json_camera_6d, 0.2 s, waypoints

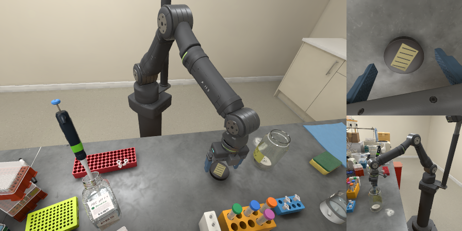R 176 187 604, -6 75 66, 99 -6 16, 101. Camera 566, 6 -75 -66
{"arm": {"position": [0.176, 0.187, 0.604], "rotation": [-0.156, -0.661, 0.734, 0.986, -0.060, 0.156], "gripper": 0.101}}

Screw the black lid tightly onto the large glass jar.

{"arm": {"position": [0.175, 0.202, 0.617], "rotation": [-0.161, -0.661, 0.733, 0.985, -0.063, 0.160], "gripper": 0.101}}
